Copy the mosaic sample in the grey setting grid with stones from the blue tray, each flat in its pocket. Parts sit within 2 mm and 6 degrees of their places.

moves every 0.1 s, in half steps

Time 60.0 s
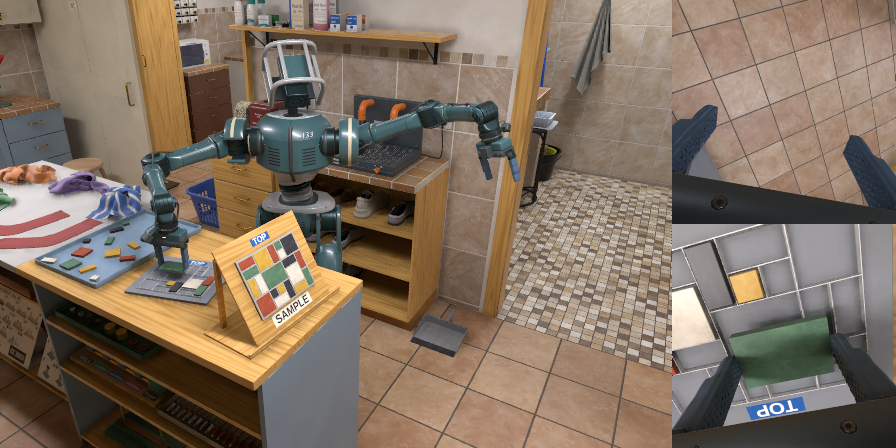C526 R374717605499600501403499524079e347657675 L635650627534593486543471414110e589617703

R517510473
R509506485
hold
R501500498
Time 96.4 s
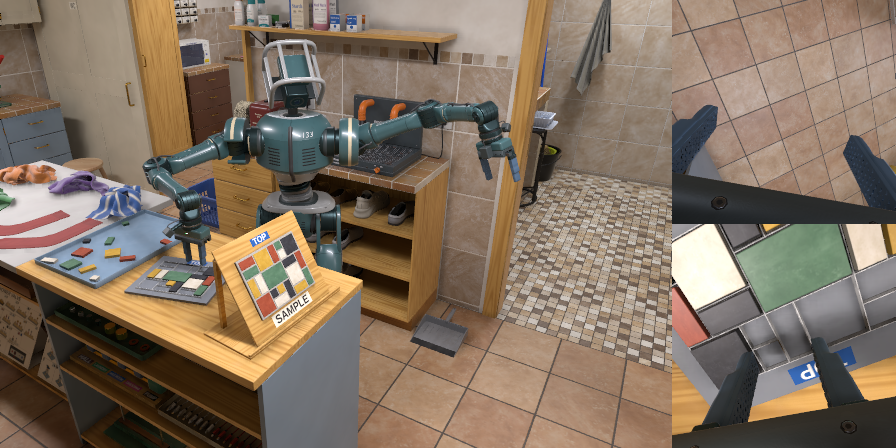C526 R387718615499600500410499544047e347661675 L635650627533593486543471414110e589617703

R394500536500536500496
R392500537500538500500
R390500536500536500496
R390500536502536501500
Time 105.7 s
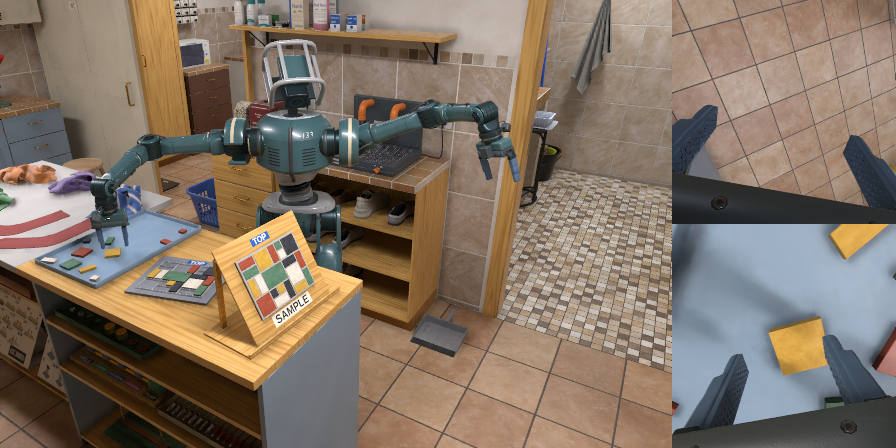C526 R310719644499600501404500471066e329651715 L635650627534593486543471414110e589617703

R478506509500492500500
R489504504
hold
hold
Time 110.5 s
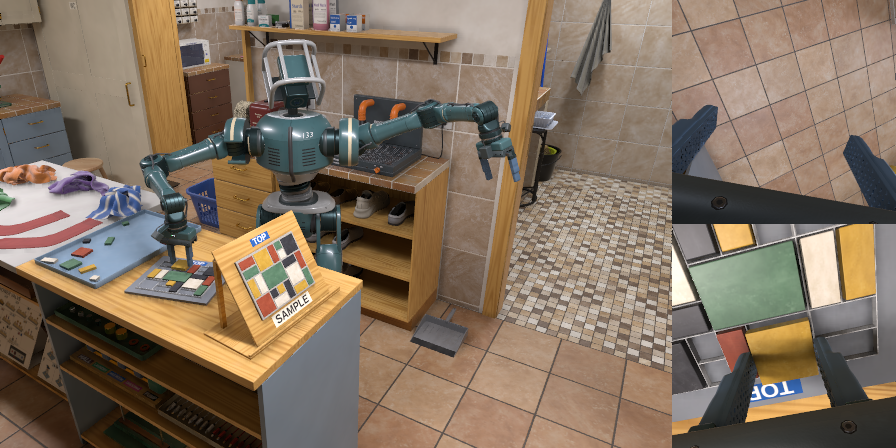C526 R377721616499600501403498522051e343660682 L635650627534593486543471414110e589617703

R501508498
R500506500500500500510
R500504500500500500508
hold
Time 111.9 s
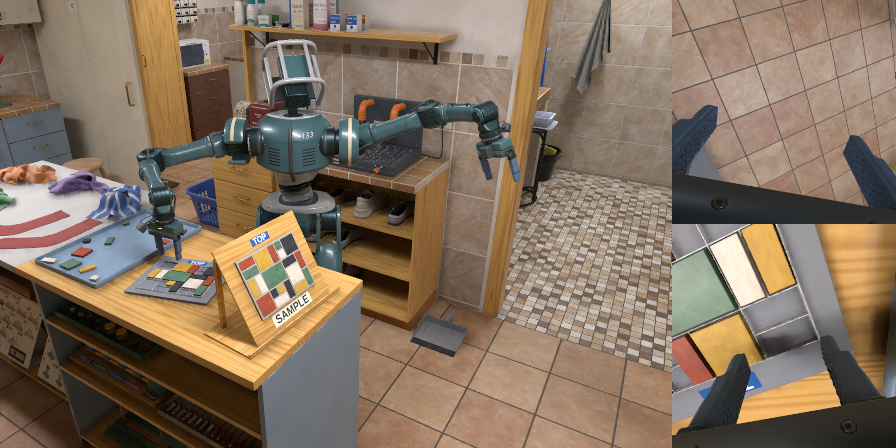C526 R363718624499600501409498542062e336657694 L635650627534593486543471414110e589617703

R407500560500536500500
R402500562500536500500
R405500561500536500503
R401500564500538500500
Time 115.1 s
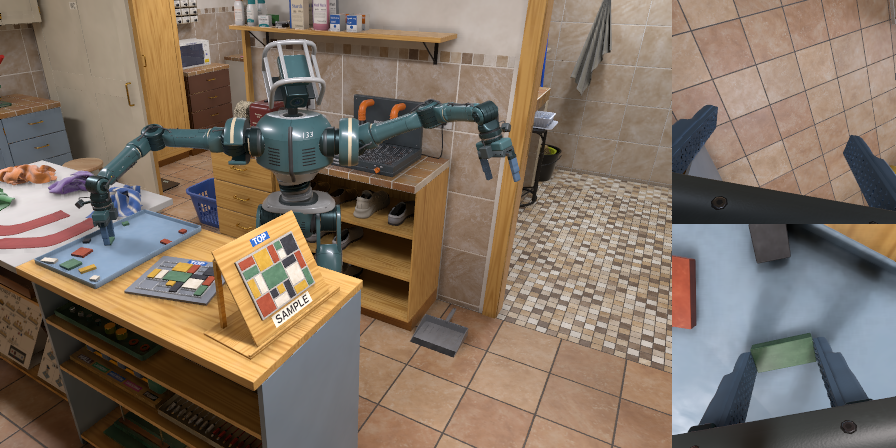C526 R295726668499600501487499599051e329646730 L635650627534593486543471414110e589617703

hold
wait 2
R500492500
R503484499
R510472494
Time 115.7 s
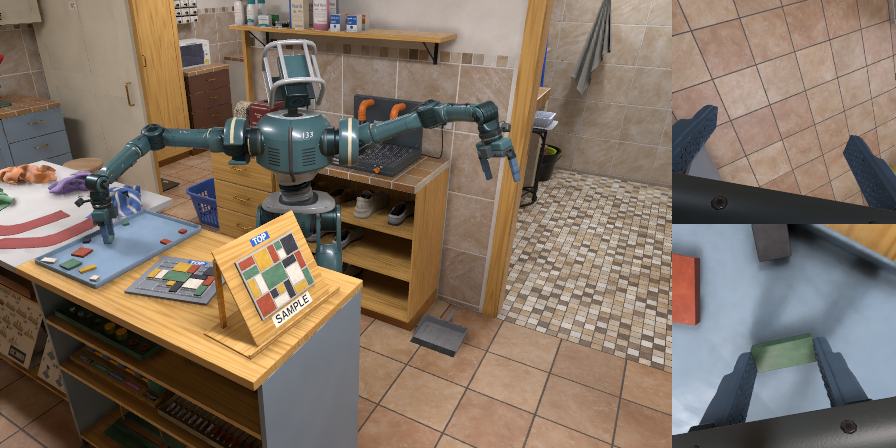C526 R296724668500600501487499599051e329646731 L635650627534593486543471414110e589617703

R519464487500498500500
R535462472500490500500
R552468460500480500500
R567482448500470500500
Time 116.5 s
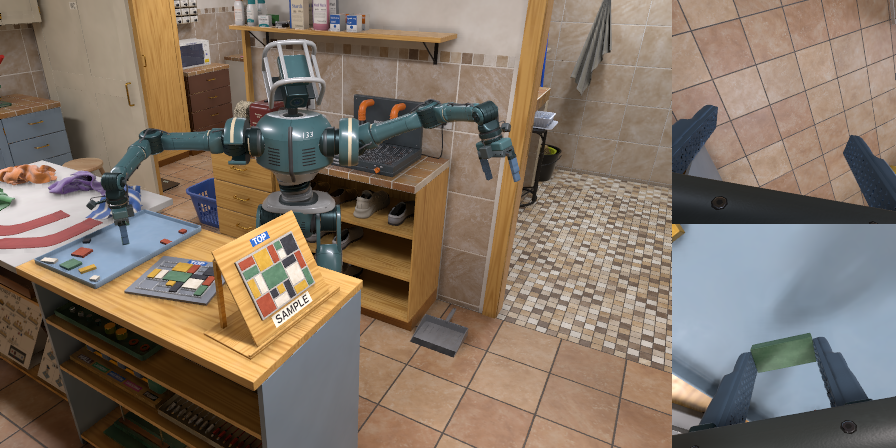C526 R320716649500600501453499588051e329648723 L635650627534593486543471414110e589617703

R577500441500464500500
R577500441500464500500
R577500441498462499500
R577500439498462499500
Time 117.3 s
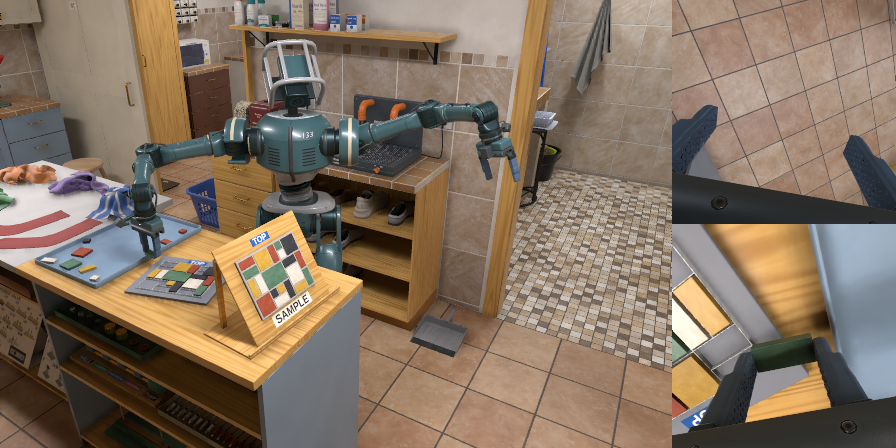C526 R350716626499600501416499555051e334655698 L635650627534593486543471414110e589617703

R562508452500464500500
R549512461498464499500
R538512471498466499500
R525510481500472500500
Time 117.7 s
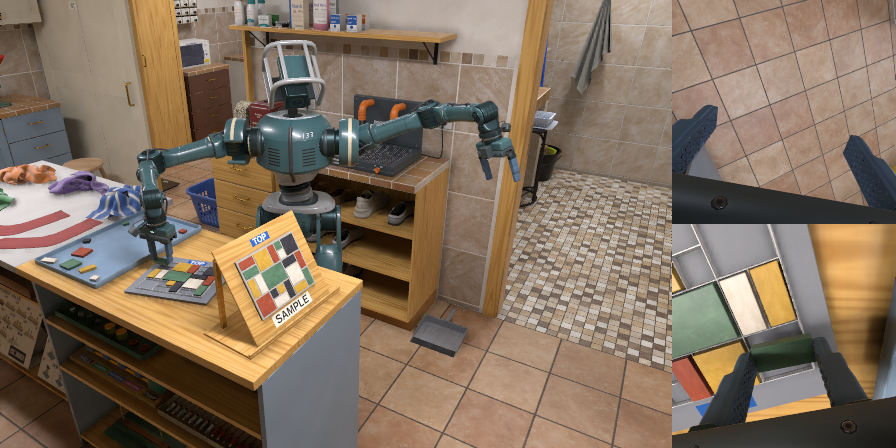C526 R361718617499600500405499531051e338657688 L635650627534593486543471414110e589617702

R513506491500482500500
R504502495500490500500
hold
R500500500
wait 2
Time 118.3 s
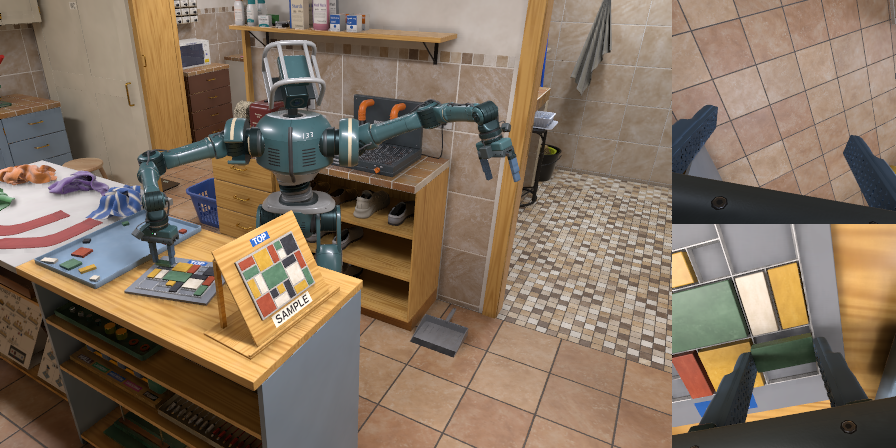C526 R363719616499600501403499522051e339658687 L635650627534593486543471414110e589617702

hold
R500506500
R499514502
R499516502
R500512500
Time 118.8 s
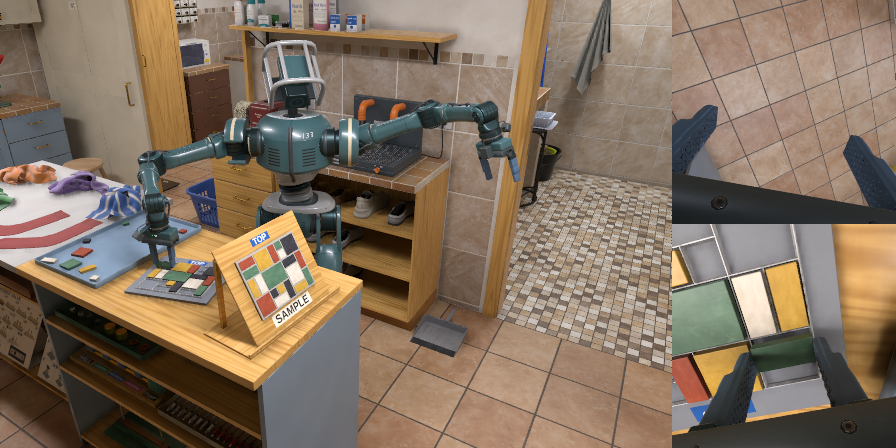C526 R362721616499600501403499522051e339659687 L635650627534593486543471414110e589617702

R500510500
R500508500500500500510
R500504500500500500508
hold
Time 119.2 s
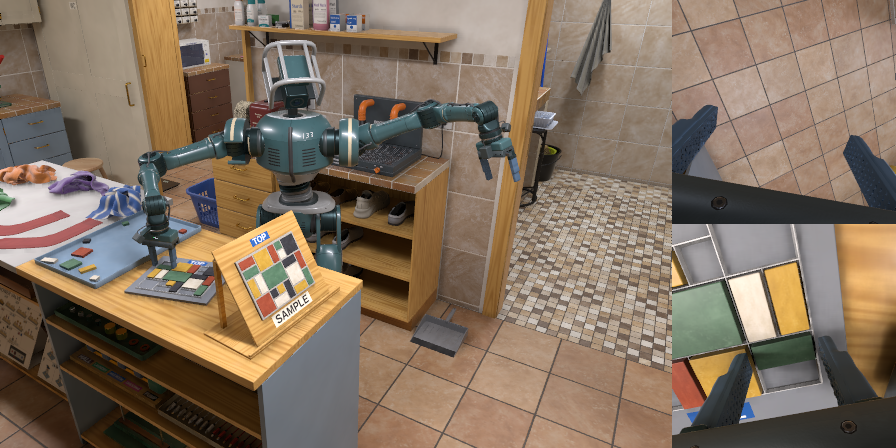C526 R362723616499600501403499523059e339659687 L635650627534593486543471414110e589617702

hold
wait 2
R496490505
R490482511500500500497
R480478528500494500500
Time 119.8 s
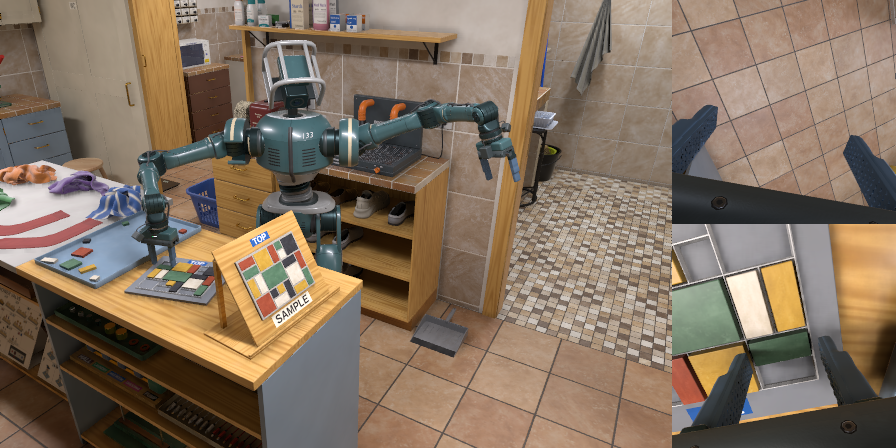C526 R362721617499600501403499523056e339658688 L635650627534593486543471414110e589617702

R468482545500486500495
R453488562500482500500
R444494576500478500496
R438498585500476500500
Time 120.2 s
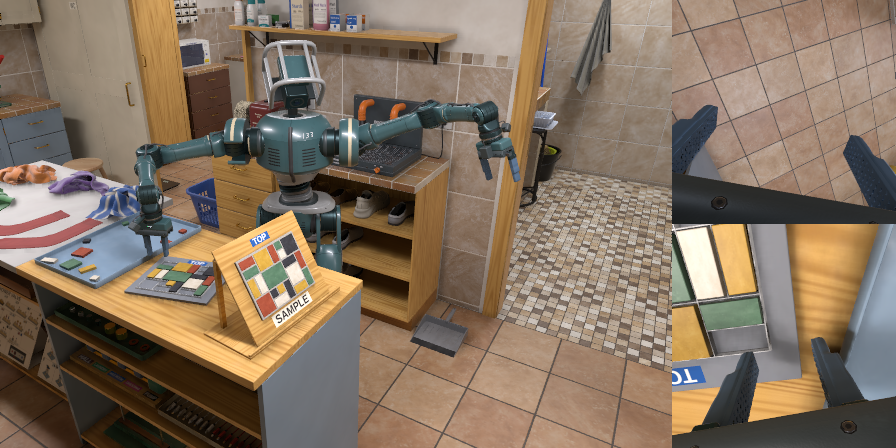C526 R353718629499600500401499510047e333655701 L635650627534593486543471414110e589617702

R434498588500476500496
R432500592501476498500
R431500594503476499496
R430500593502476501500
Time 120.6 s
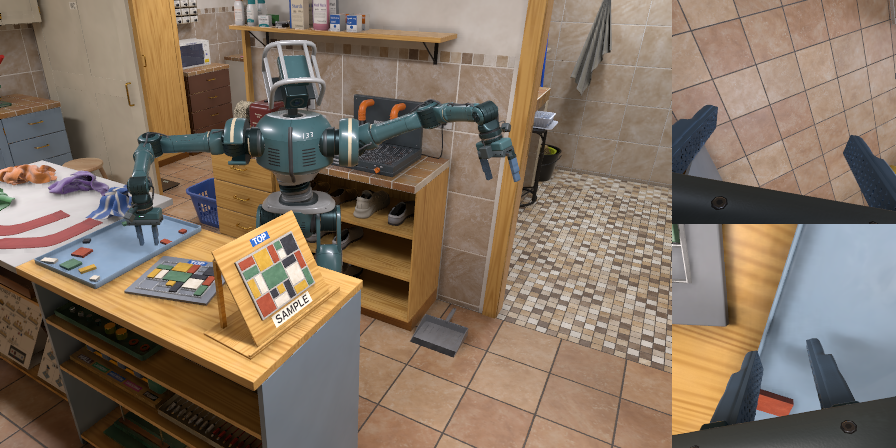C526 R339718648500600501400500493039e329649721 L635650627534593486543471414110e589617702

R430500593500476500495
R431500594500476500500
R431500594500476500500
R430500593500476500500e518472575
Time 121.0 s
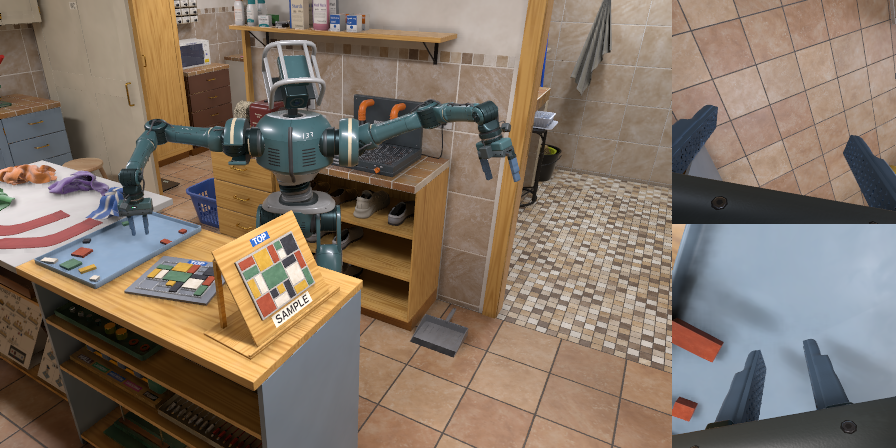C526 R324718668499600500403499475034e331641739 L635650627534593486543471414110e589617702

R430502591500476500500e519480567
R428502592500476500500e521484563
R430500591502476501497
R434500588502476501500
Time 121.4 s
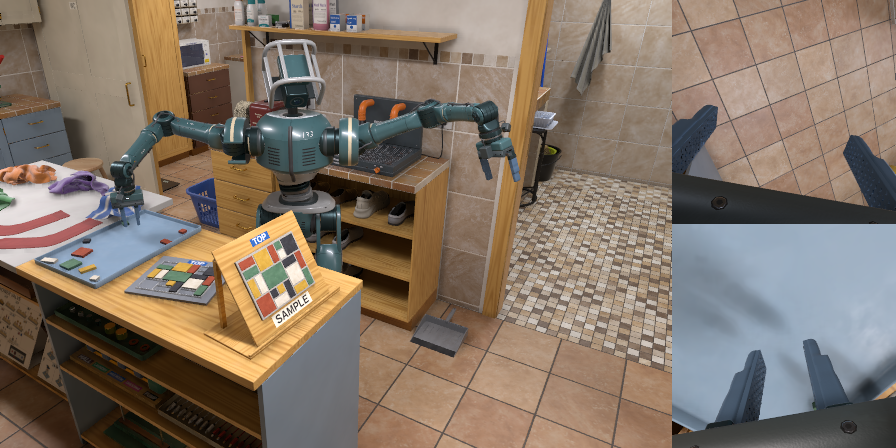C526 R310718687500600501409500459031e335638753 L635650627534593486543471414110e589617703

R440504580500476500500
R449508566500476500500
R460510552500476500500
R472508536502482501500
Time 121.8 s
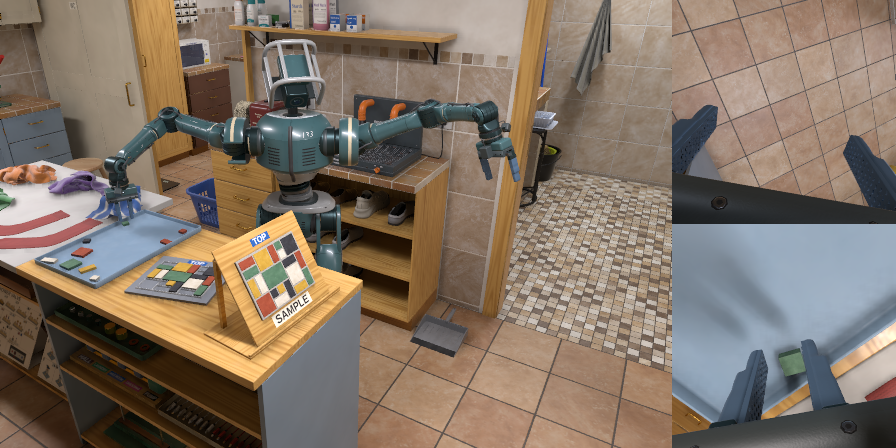C526 R299719701500600501417500444031e338636759 L635650627534593486543471414110e589617703

R483506523502488501500
R493504510500494500500
hold
hold
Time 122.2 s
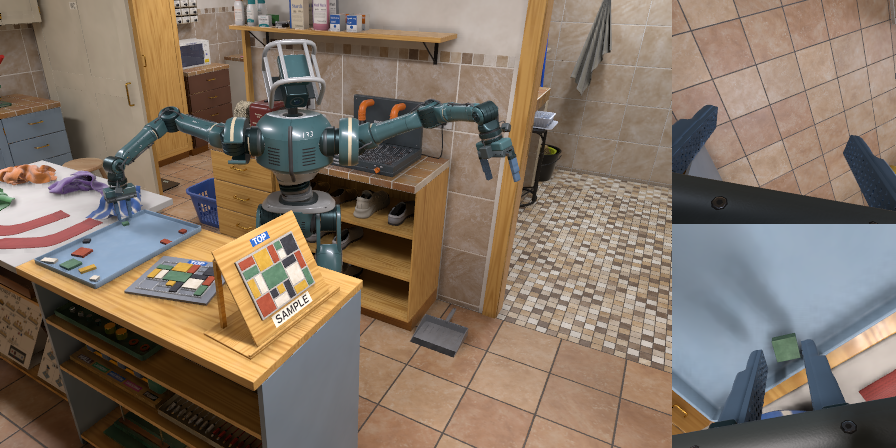C526 R297720704500600501420501440031e338636759 L635650627534593486543471414110e589617703

hold
R501512498
R499524497
R498526499
R498520499
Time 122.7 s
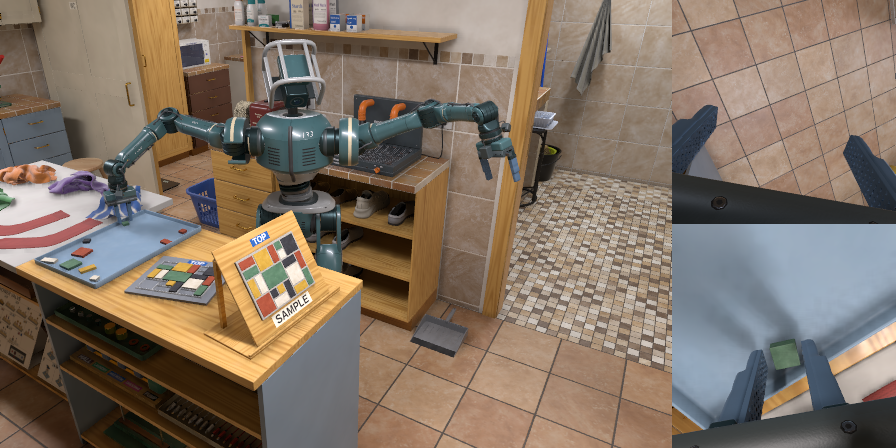C526 R297724704500600501420501440031e337637758 L635650627534593486543471414110e589617703

R500512500e498510499
R500506500
hold
R500502500
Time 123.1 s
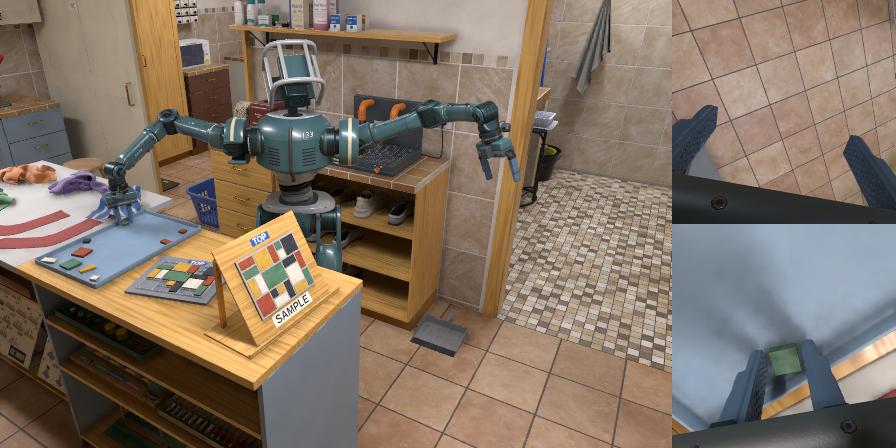C526 R297726704500600501420501440031e337638758 L635650627534593486543471414110e589617703

R500500500500500500488
R500500500
hold
hold
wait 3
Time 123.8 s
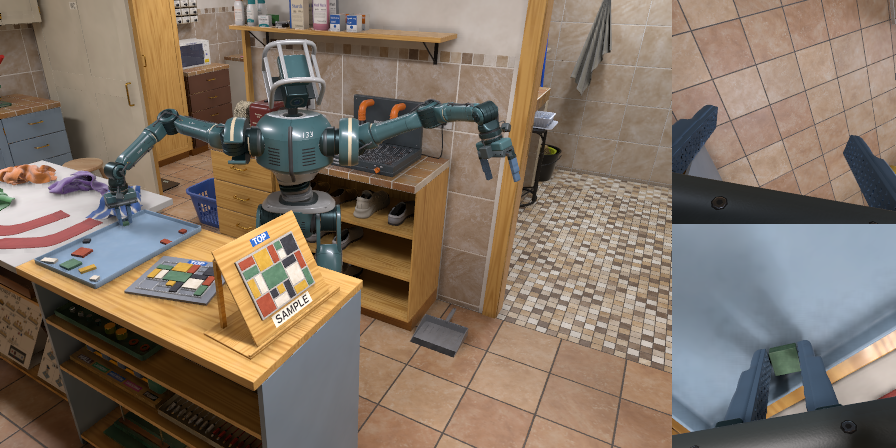C526 R297726704500600501420501440023e337638758 L635650627534593486543471414110e589617703

hold
hold
R500500500500500500495
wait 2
R501492498
R504482497
R511470492
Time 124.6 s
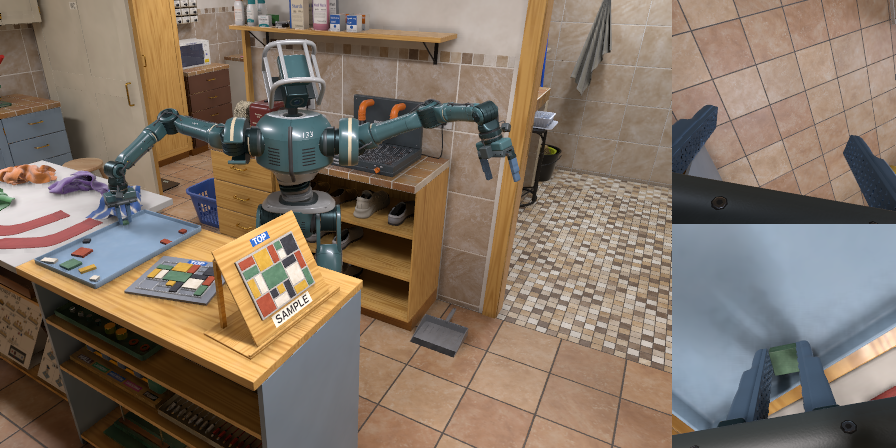C526 R297724704500600501420500440023e338637758 L635650627534593486543471414110e589617703

R523462480
R542464462500504500500
R561472447500510500500
R573484435500516500500e490504480
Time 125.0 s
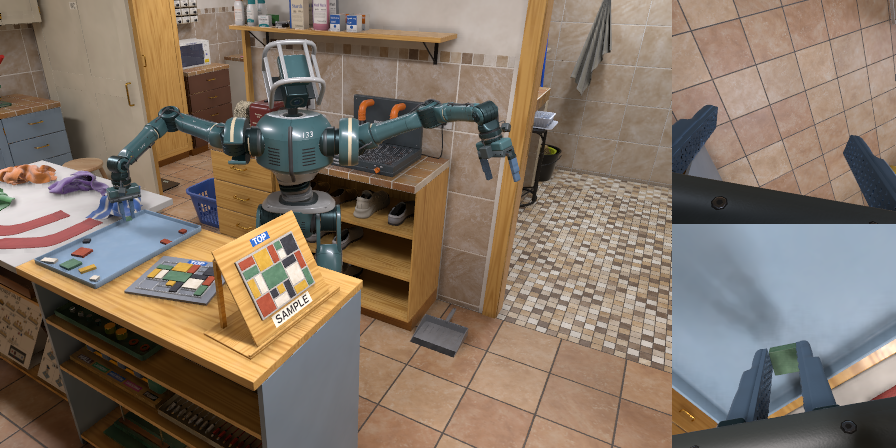C526 R305717697499600501418500443023e338635758 L635650627534593486543471414110e589617703

R578494428501518498500
R580500425501520498500
R582502424500520500500
R583500422500520500500
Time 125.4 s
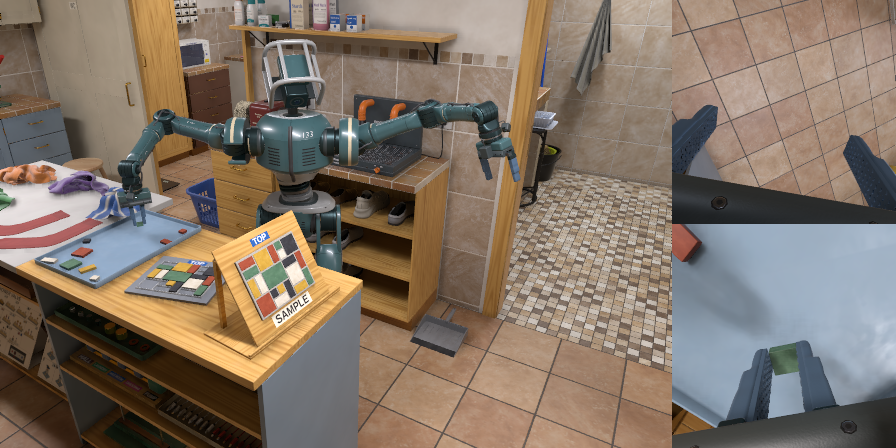C526 R321716681499600501411500454023e334637751 L635650627534593486543471414110e589617703

R582500426500520500500
R582500426500520500500
R582500426498520499500
R582500424498522499500
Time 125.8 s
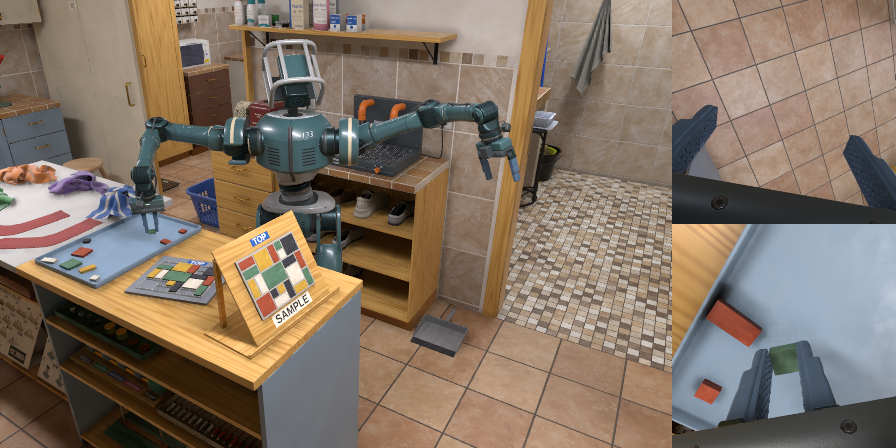C526 R338716665499600501405500467023e330642737 L635650627534593486543471414110e589617703

R582500426500522500500
R582500426500520500500
R580500425498520499500
R581500423498520499500
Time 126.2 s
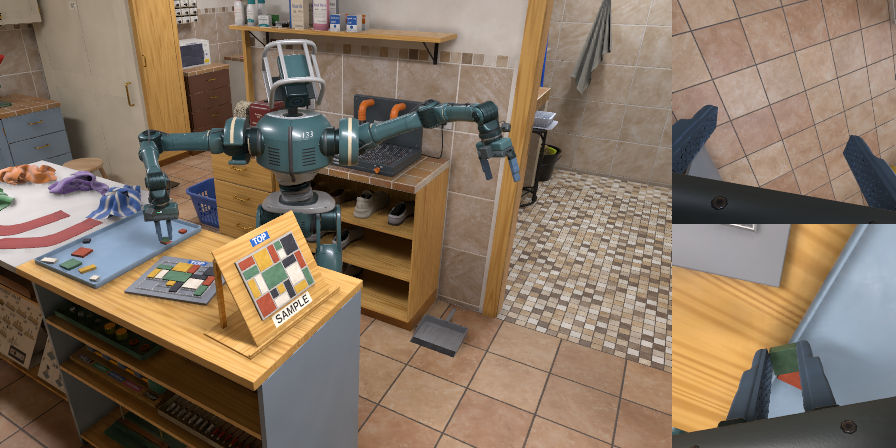C526 R355716650499600501402499482023e329650719 L635650627534593486543471414110e589617703

R581500423500520500500
R582498424500520500500e523526400
R582498426500520500500e532522400
R580498425500520500500
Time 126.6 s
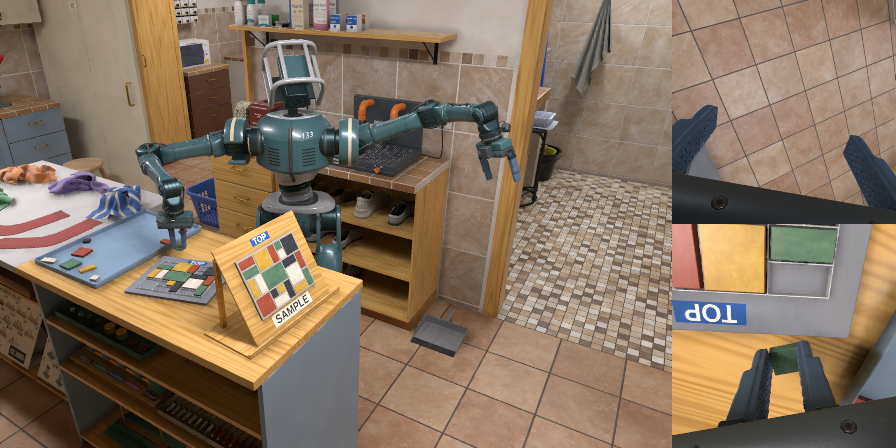C526 R372716634499600501400499496023e334656698 L635650627534593486543471414110e589617703

R581502428500520500500
R575504429498520499500
R567506437497520501500
R554508450497520501500
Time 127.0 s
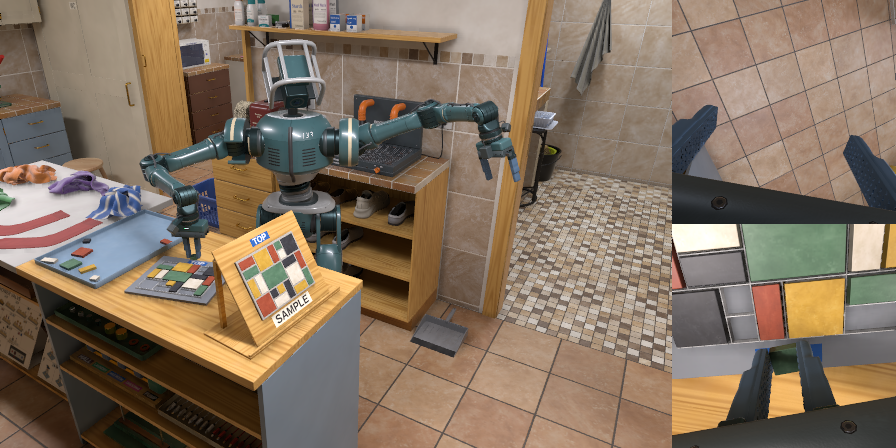C526 R388717619499600500401499511023e344660680 L635650627534593486543471414110e589617703

R541510464500518500500
R525508476500514500500
R513506486500510500500
hold
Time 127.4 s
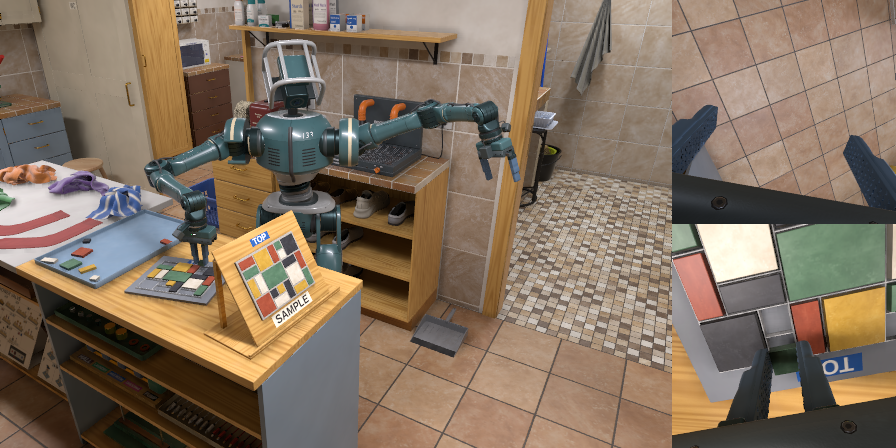C526 R394718614499600501402499521023e349662673 L635650627534593486543471414110e589617703

R501502498
hold
hold
R502508501500502500500
R502514501
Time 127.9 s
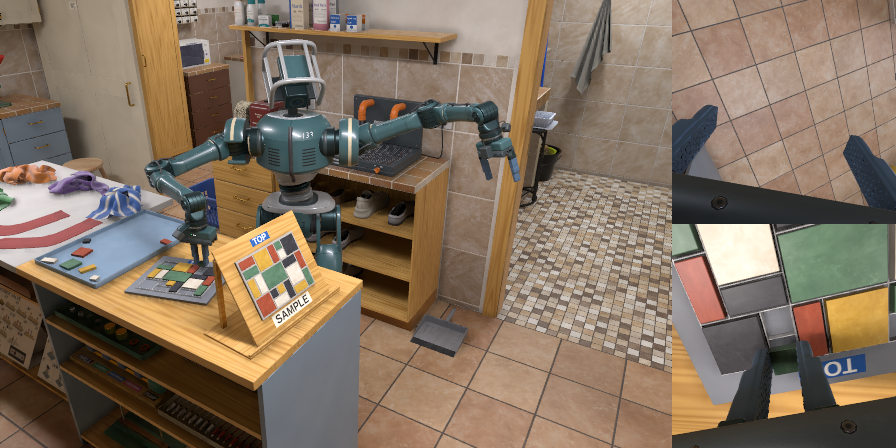C526 R394719613499600500403499523023e350663673 L635650627534593486543471414110e589617703

R502516501500500500500
R500514500
R500512500
R500508500500500500510
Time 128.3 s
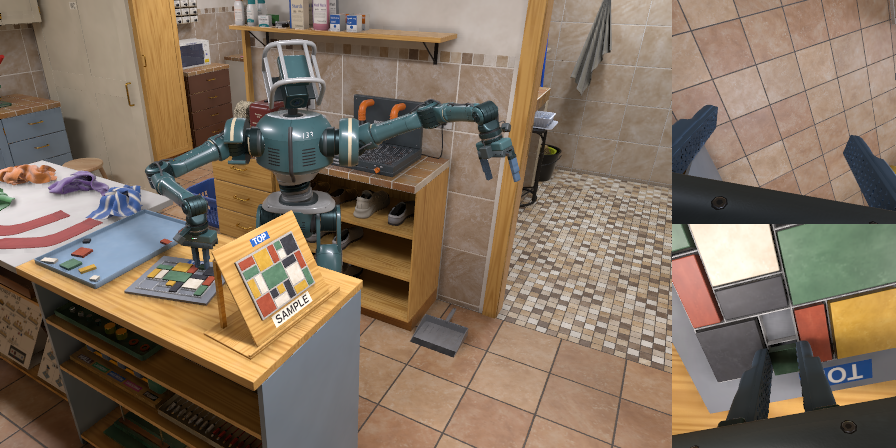C526 R394722613499600500403499523023e350664673 L635650627534593486543471414110e589617703

R500504500500500500508
hold
hold
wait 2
R496492503
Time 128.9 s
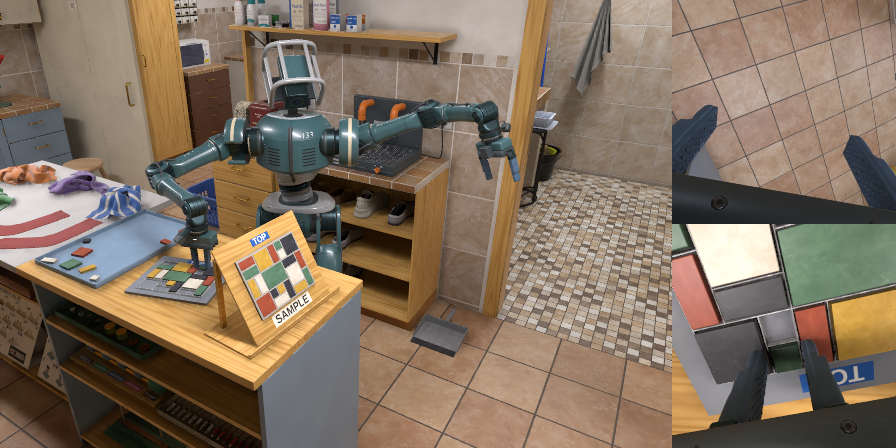C526 R394723613499600500403499523031e350664673 L635650627534593486543471414110e589617703

R495484506500498500500
R486480516500490500500
R476482526500480500503
R465484541500470500500
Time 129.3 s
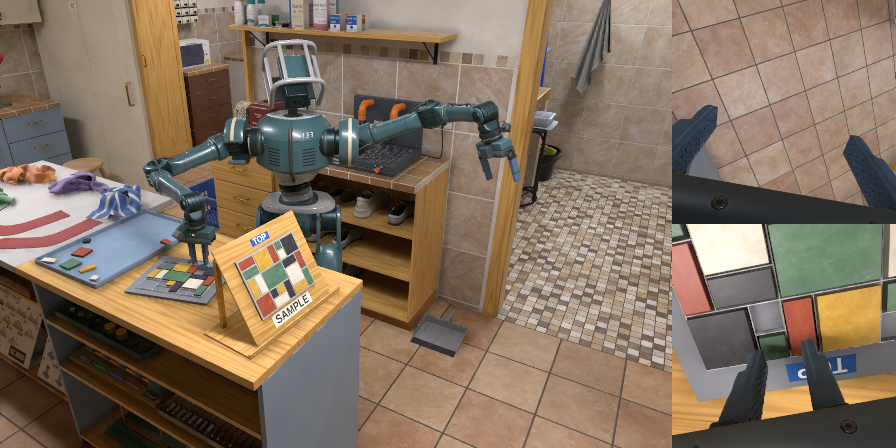C526 R392720617499600500401499516031e347662676 L635650627534593486543471414110e589617703

R456488550500464500500
R451494557500462500500
R448498559500462500505
R444500562502462501500
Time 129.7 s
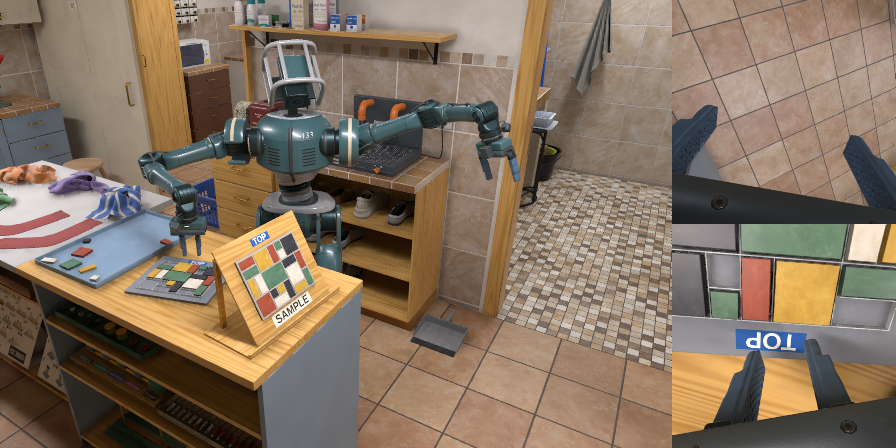C526 R382718628499600500401499489036e338659689 L635650627533593486543471414110e589617703

R444500562503462499500
R446500563501462498500
R447500561500464500500
R446500563502464501500
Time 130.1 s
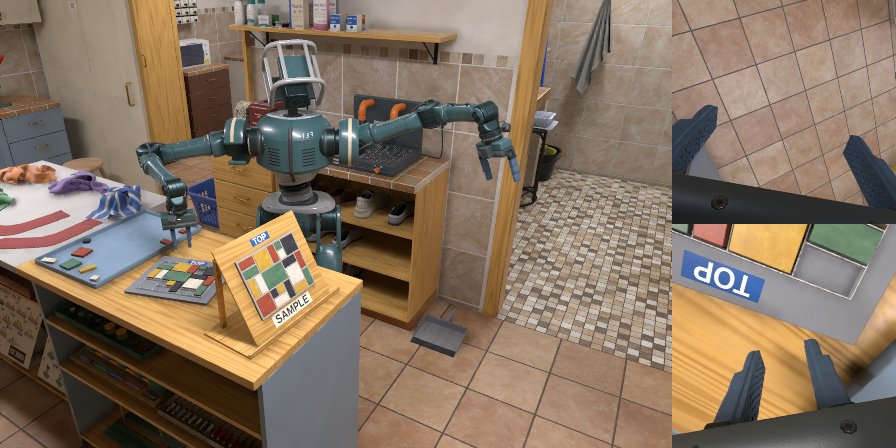C526 R372718639499600500406499466036e332655705 L635650627533593486543471414110e589617703

R447500561502462501503
R444502562500462500500
R444502562500462500500
R449502558500462500500
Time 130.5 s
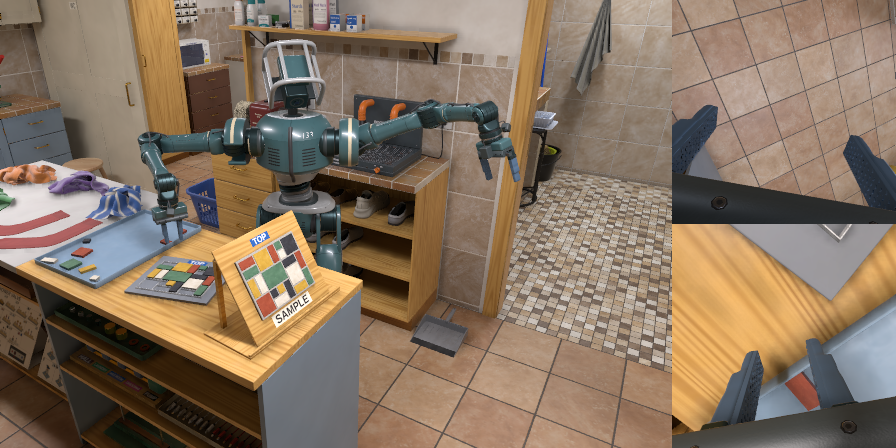C526 R359718654499600500420499439039e329649721 L635650627534593486543471414110e589617703

R453506553500462500500
R462508544500464500500
R468508536502464501500
R478508523502472501500
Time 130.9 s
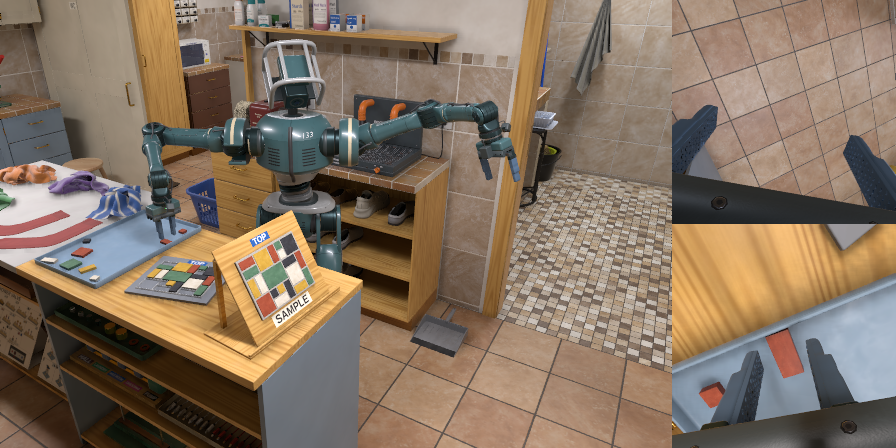C526 R351719663499600500439500420039e329644732 L635650627534593486543471414110e589617703

R487506514500480500500
R495504506500490500500
hold
hold
